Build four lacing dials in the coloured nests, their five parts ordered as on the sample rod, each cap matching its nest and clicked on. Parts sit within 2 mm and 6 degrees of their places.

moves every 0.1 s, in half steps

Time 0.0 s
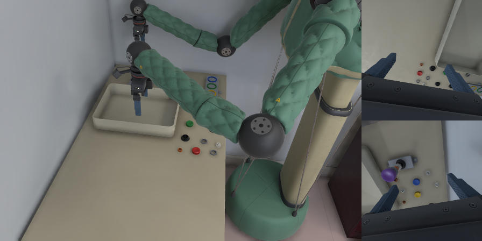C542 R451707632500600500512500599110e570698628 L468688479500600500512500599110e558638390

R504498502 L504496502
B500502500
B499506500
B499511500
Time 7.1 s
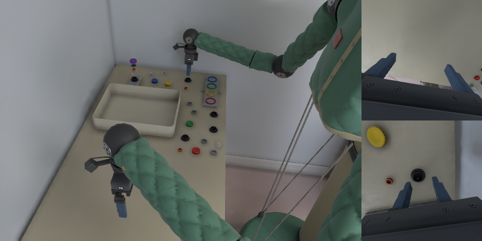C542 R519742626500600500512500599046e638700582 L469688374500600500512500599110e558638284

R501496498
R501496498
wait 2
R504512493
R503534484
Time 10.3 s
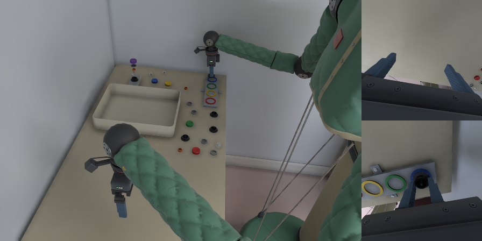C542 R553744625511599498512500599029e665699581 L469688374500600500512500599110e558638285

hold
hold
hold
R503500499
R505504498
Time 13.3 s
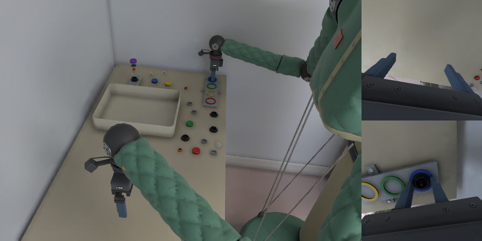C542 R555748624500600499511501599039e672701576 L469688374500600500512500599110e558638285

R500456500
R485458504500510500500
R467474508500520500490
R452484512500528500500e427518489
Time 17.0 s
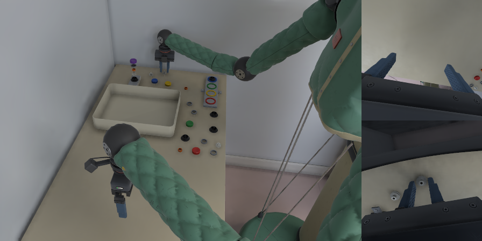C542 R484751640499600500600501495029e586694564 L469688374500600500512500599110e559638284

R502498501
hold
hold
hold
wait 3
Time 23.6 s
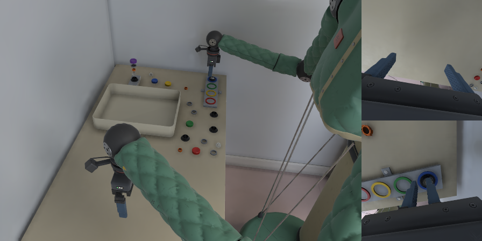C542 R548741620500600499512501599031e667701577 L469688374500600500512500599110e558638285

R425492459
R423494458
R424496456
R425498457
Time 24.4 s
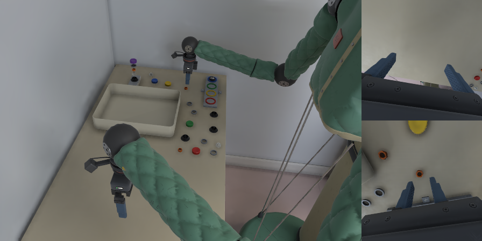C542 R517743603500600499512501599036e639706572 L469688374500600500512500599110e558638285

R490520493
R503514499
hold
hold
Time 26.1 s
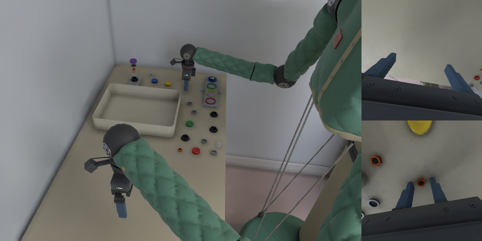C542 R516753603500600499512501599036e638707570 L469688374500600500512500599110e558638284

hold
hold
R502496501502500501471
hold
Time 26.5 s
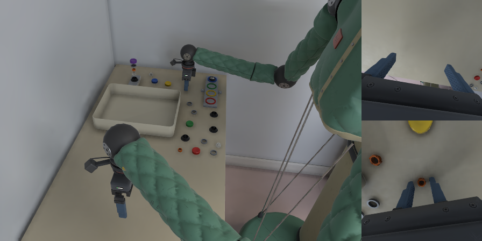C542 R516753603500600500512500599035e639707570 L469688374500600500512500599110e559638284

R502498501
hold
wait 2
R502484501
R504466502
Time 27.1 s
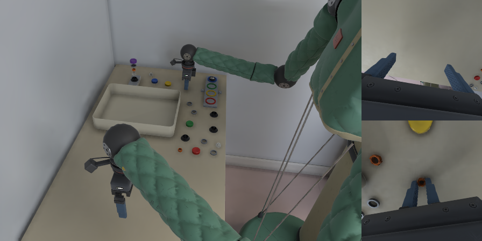C542 R516752603500600500512500599019e639707570 L469688374500600500512500599110e559638284

R514450507499500497500
R528442516497500492500
R550450529498500490500
R568466542499500488500
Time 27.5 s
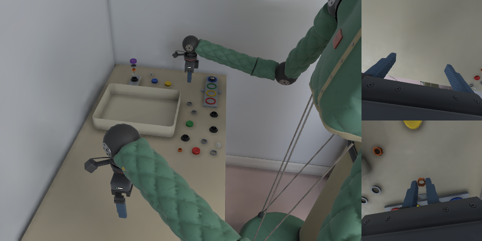C542 R522741606504600500512500599019e641704575 L469688374500600500512500599110e558638284

R581480549497500487500
R583492549497500487500e545472544
R582498547497500487500e559446576
R581500549499500488500e565422599
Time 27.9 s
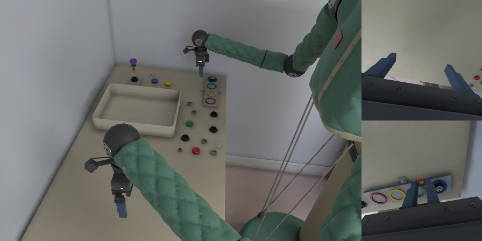C542 R540739617513599498512500599019e654697586 L469688374500600500512500599110e559638284

R571504541498500490500e555418592
R559510534497502492500e540428573
R539514517e521458539
R522514504501500498500e506488510
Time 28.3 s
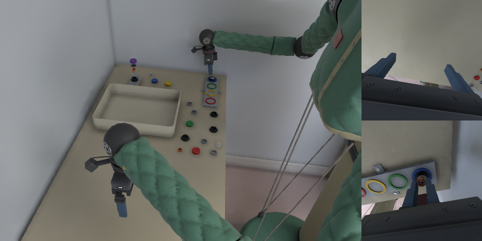C542 R552741625519598497512501599019e666682602 L469688374500600500512500599110e558638285

R511508496
R504500497
R501498498
hold
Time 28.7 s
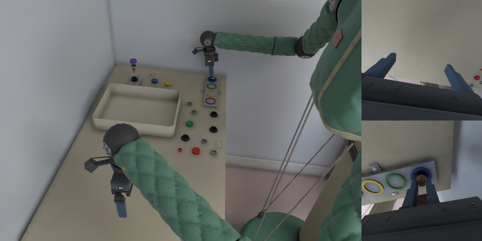C542 R553743624520598498512500599019e666682601 L469688374500600500512500599110e558638285

hold
R504500497
R506506496
R508508497
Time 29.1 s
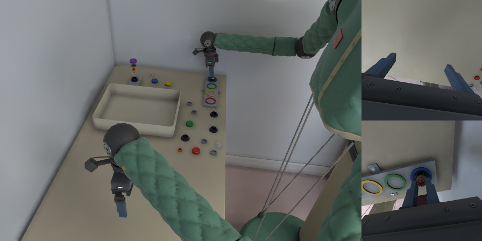C542 R554744624520598498512500599019e667682601 L469688374500600500512500599110e558638285

R505506498
R504506497
R504506497
R503504499
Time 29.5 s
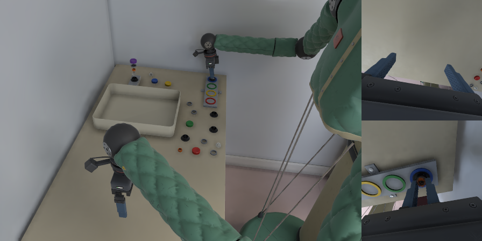C542 R554746624520598498512500599019e667683601 L469688374500600500512500599110e558638285

R504498500
R508498497
R508498497500500504500
R505500498501500512500
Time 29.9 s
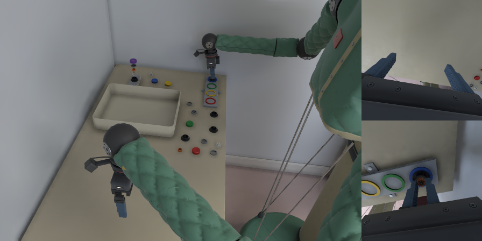C542 R555746624517598498512500599019e669683600 L469688374500600500512500599110e558638285

R503502499502500519500
R501504498503500526500
R501504498503500526500
R501502498504500515500
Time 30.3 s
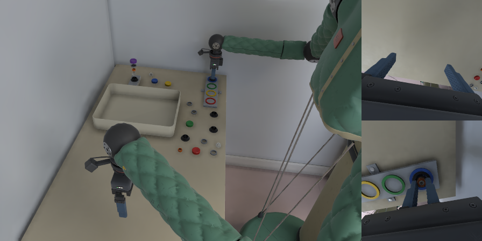C542 R555747624502600499512501599019e677684596 L469688374500600500512500599110e558638285

R500498500
hold
hold
R503498499500500500510
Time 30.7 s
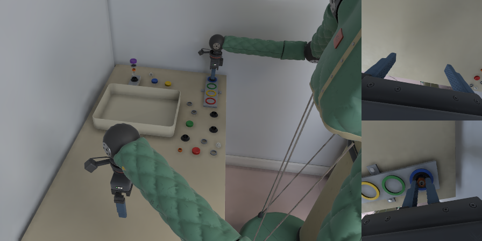C542 R555747624500600500512500599019e678684596 L469688374500600500512500599110e558638285

R503498499
hold
hold
hold
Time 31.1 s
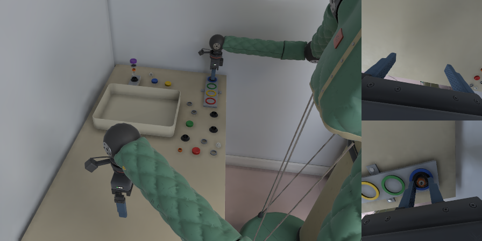C542 R555748624500600500512500599029e678684596 L469688374500600500512500599110e558638285

R501482498
R499466497
R487466476
R469474445499500502518
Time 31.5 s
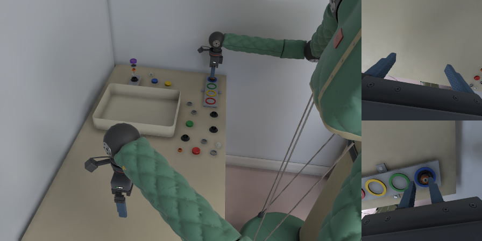C542 R552742620500600500512500599029e677684596 L469688374500600500512500599110e558638285

R454482422
R446488411
R444494406
R444496406e434540470
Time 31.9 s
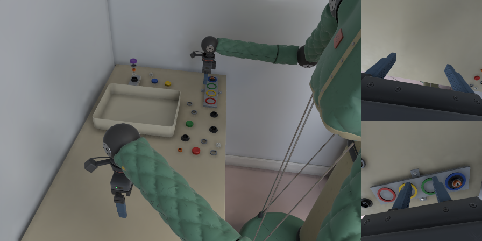C542 R541741601500600500512500599047e669690593 L469688374500600500512500599110e558638285

R443496407e432540467
R442496405e429538463
R444498406500500500500
R444504406
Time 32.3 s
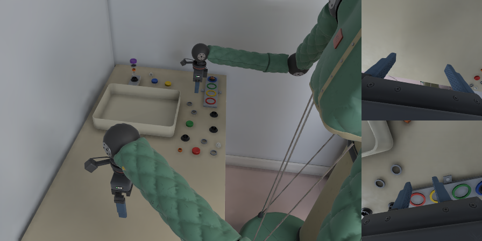C542 R528741580500600500512500599047e656698585 L469688374500600500512500599110e558638285

R449508417
R458514431
R476520457
R494520486
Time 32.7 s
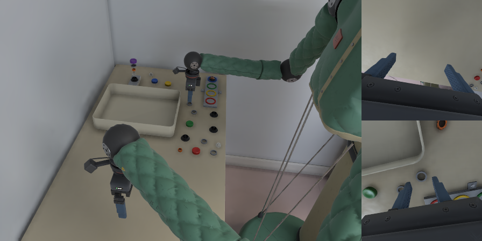C542 R520744567500600500512500599047e646703578 L469688374500600500512500599110e558638285

R504514500
hold
hold
R501498503
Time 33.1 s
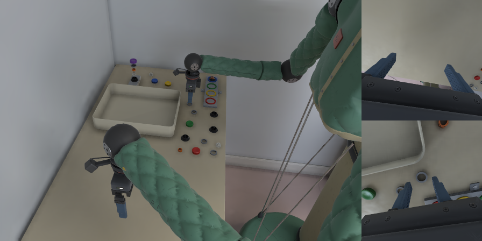C542 R521746567500600500512500599047e647703577 L469688374500600500512500599110e559638284

hold
hold
R502518501
R502534501
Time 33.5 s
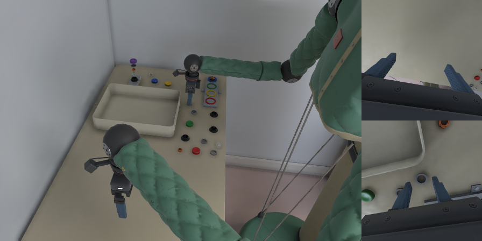C542 R520749568500600500512500599047e646703577 L469688374500600500512500599110e558638285

R502532501
R502518501
R502508501
hold
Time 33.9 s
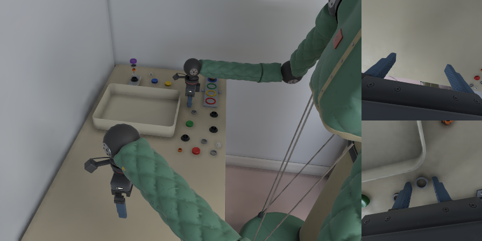C542 R520753568500600500512500599047e647704576 L469688374500600500512500599110e558638285

hold
R502498501500500500469
hold
hold
hold
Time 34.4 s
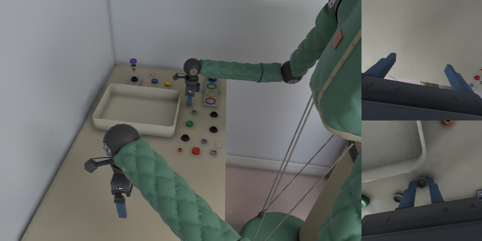C542 R520753568500600500512500599029e647704576 L469688374500600500512500599110e558638285

hold
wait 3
R502484501
R503466504
R512450521499500497500
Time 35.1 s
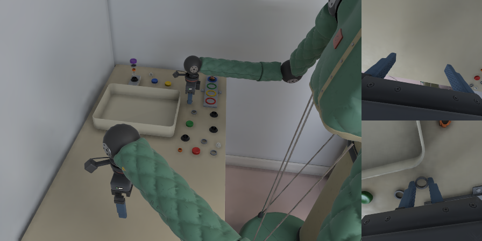C542 R521748568500600500512500599028e647703577 L469688374500600500512500599110e558638285

R525444544
R537454569498500495500
R547470590499500493500
R551482601499500493500e524470541
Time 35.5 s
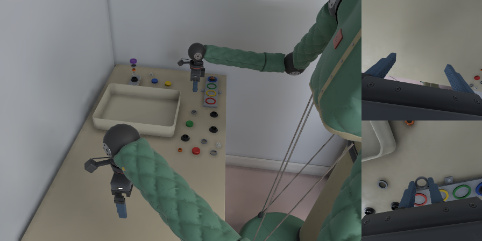C542 R529740585504600499512500599028e651697586 L469688374500600500512500599110e559638284

R553490602499500493500
R553496602499500493500
R551498601499500493500
R552500599501500494500
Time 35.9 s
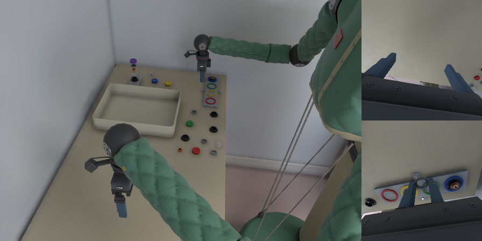C542 R539739607510600498512501599028e659690594 L469688374500600500512500599110e558638285

R552500599501500494500
R547506586501500494500
R538510568500500496500
R531512537
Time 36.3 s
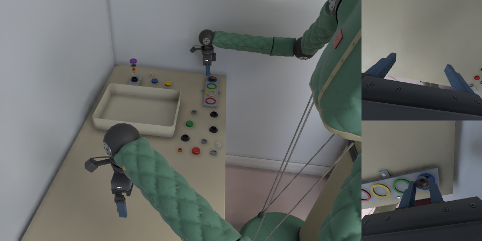C542 R548741625513599498512501599028e665683601 L469688374500600500512500599110e558638285

R522510509
R513504497
R506498496
hold
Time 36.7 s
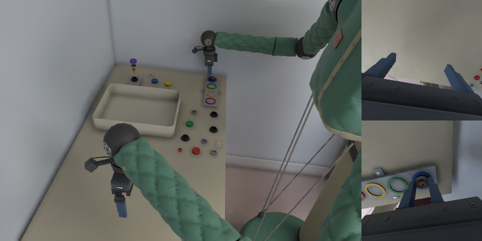C542 R550743625513599498512500599028e667683601 L469688374500600500512500599110e558638285

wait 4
R502496496
hold
hold
hold
R504498497
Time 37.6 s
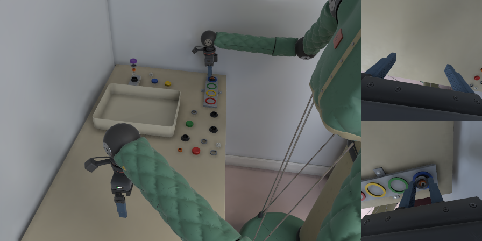C542 R550743625513599498512500599028e667683601 L469688374500600500512500599110e558638285

R508500497
R510502498
R510504498
R510504498
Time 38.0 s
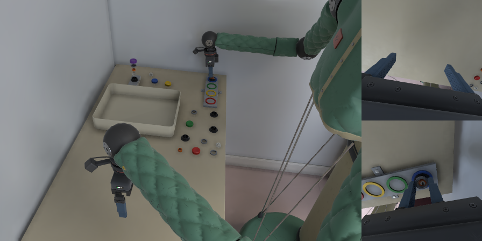C542 R552744624513599498512500599028e669683600 L469688374500600500512500599110e558638285

R511502496
R511502496
R508504497
R504504500
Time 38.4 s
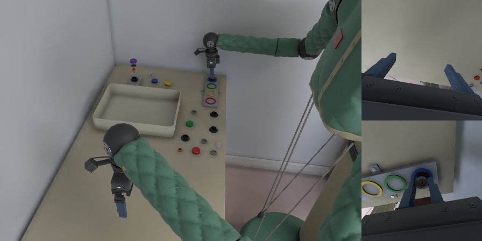C542 R554745624513599498512500599028e670683600 L469688374500600500512500599110e558638285

R503502499
R505498498
hold
R505498498e492508494
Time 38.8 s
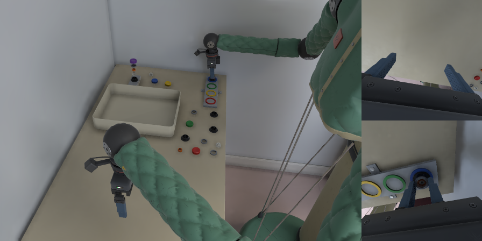C542 R554746624513599498512500599028e671683600 L469688374500600500512500599110e558638285

R505500498500500504500
R504500497502500510500
R503504499
R501506498
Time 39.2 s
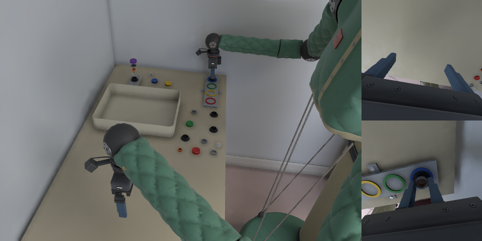C542 R554746624509600499512500599028e673684598 L469688374500600500512500599110e558638285

R498506499
R498506499499500502500
R498506499501500507500
R500506500502500514500
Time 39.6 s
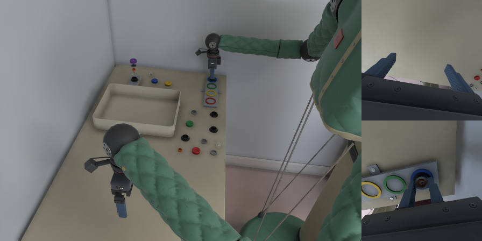C542 R554746624508600499512500599028e673684598 L469688374500600500512500599110e558638285

R504506500502500514500
R507506499502500510500
hold
hold
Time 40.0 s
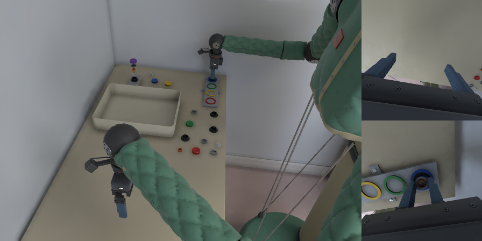C542 R554746624500600500512500599028e677685596 L469688374500600500512500599110e558638285

hold
R502498501500500500500
hold
hold
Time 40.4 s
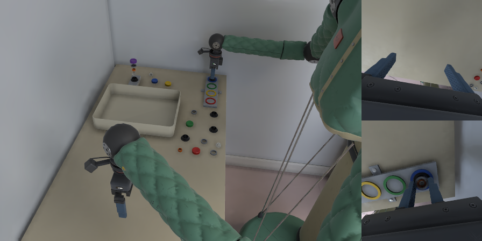C542 R554746624500600500512500599028e677685596 L469688374500600500512500599110e558638285

hold
R503496499
hold
hold
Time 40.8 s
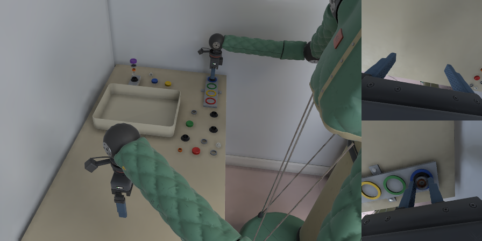C542 R554746624500600500512500599028e677685596 L469688374500600500512500599110e558638285

hold
hold
R501498498500500500510
hold
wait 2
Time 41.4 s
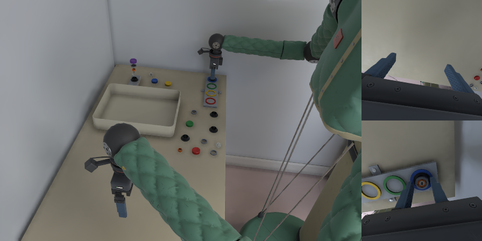C542 R554746624500600500512500599038e677685596 L469688374500600500512500599110e558638285

R503496499
R504494497
R504490497
R504486497
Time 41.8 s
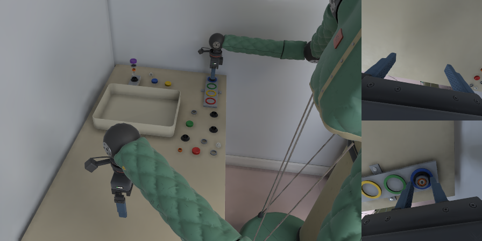C542 R554745624500600500512500599038e678684596 L469688374500600500512500599110e558638285

R503486499
hold
hold
R503496499499500502479
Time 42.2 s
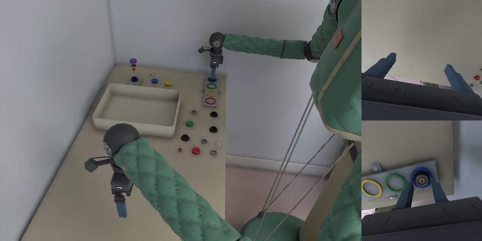C542 R554744624500600500512500599038e678684596 L469688374500600500512500599110e558638285

hold
R501498498500500500500
R501498498
hold
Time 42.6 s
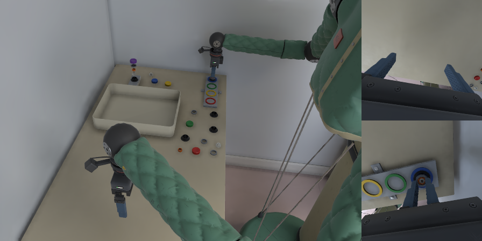C542 R554744624500600500512500599017e678684596 L469688374500600500512500599110e558638285

R503502499
R503508499
R501508498
R501506498
